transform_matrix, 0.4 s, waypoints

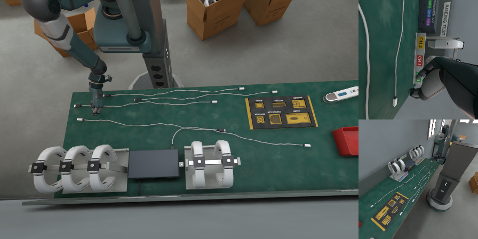R 214 428 89, 64 32 -70, -44 90 0, 18, tips 15 24 124, 15 70 125, 7 43 74. Base. Camera -291 789 989, 4 -33 -94, -100 -3 -3
matrix: -0.629 -0.444 0.639 0.214 -0.311 0.896 0.317 0.428 -0.713 0.001 -0.701 0.089; gripper: 0.018; thumb: 0.015 0.024 0.124; index: 0.015 0.070 0.125; middle: 0.007 0.043 0.074
base: 0.000 0.000 0.000

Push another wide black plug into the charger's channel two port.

matrix: -0.685 -0.195 0.702 0.319 -0.138 0.981 0.138 0.369 -0.715 -0.002 -0.699 0.069; middle: 0.006 0.043 0.073
